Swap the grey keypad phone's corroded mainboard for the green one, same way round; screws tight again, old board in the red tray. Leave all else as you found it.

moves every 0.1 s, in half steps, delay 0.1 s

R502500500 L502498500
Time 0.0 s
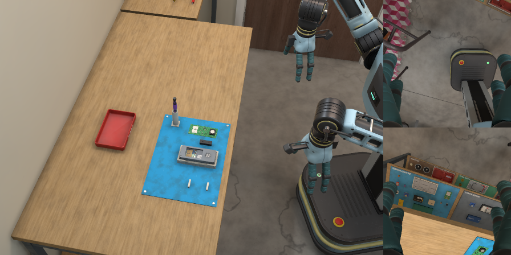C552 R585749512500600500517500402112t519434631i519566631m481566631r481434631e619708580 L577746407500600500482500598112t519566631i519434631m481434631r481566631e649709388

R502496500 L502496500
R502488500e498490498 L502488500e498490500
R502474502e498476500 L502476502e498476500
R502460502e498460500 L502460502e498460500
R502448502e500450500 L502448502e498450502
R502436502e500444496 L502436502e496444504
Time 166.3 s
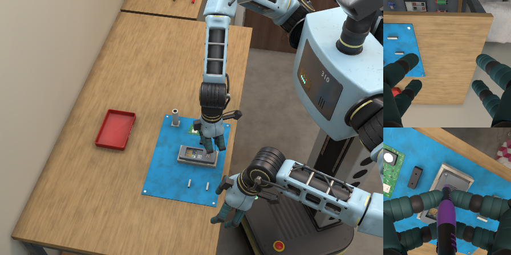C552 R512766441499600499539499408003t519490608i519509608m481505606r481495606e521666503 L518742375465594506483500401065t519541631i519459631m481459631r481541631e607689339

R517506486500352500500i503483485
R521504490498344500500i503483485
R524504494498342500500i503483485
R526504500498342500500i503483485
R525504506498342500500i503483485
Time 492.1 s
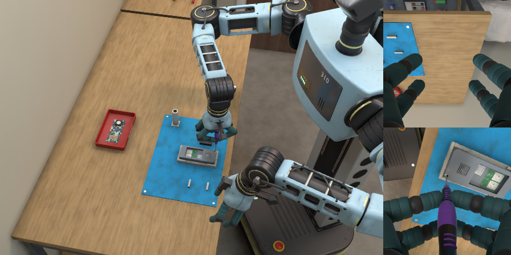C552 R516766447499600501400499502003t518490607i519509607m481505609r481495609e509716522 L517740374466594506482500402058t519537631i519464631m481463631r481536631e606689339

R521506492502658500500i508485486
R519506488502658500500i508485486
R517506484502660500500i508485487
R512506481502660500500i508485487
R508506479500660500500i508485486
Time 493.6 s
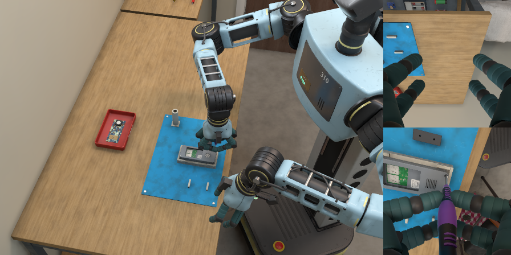C552 R515766438502600499599498483003t518490607i519509608m481505609r481495609e511725514 L517741374466594506482500402058t519537631i519464631m481463631r481536631e606689339

R481498516500658502500i508485486
R487498517500640500500i508485486
R491500513500594500500i508485486
Ri508485486
R498500504i508485486
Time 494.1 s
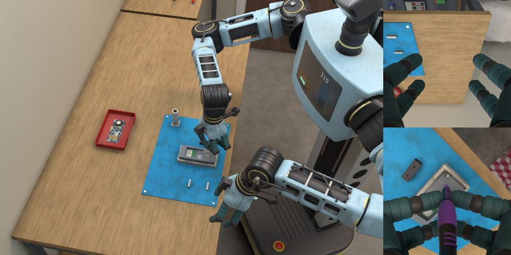C552 R512766440499600498546499411003t518490607i519509608m481505609r481495609e511725517 L517741374466594506482500402058t519537631i519464631m481463631r481536631e606690339

R502498504500504500500i508485486
R502498504i508485486
Ri508485486
Ri508485486
R500494502i508485486
R500486500i508485486
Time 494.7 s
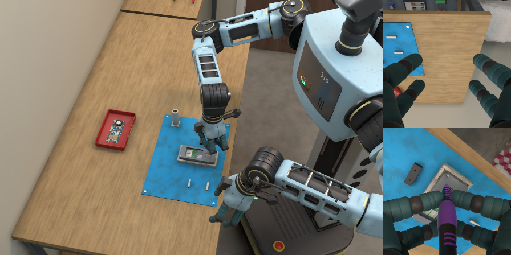C552 R512766441499600499543499409003t518490607i519509608m481505609r481495609e511725517 L517741374466594506482500402058t519537631i519464631m481463631r481536631e606690339

R502484500500490500500i508485486
R504488498500476500500i508485486
R508494495500438500500i508485486
R513496491500398500500i508485486
R517496488500368498500i508485486
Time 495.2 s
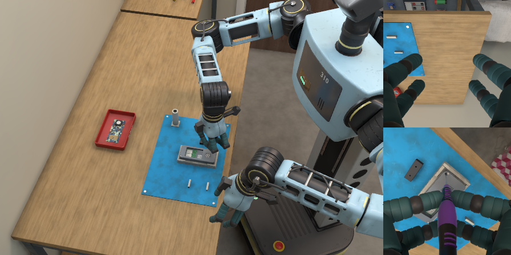C552 R512764440500600499559499419003t518490607i519509608m481505609r481495609e510723516 L517741374466594506482500402058t519537631i519464631m481463631r481536631e606690339

R521496490498352498500i508485486
R524496494498348498500i508485486
R524496500498346500500i508485486
R524496504498346500500i508485486
R523496510500346500500i508485486
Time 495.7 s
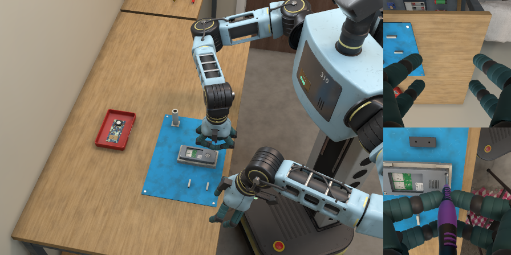C552 R516764438502600499600498508003t518490607i519509608m481505609r481495609e509720514 L517741374466594506482500402058t519537631i519464631m481463631r481536631e606690339

R521496514500346500500i508485486
R518494519500346500500i508485486
R514496521500346500500i508484486
R510498523500346500500i508484486
R504498526500346498500i508485486
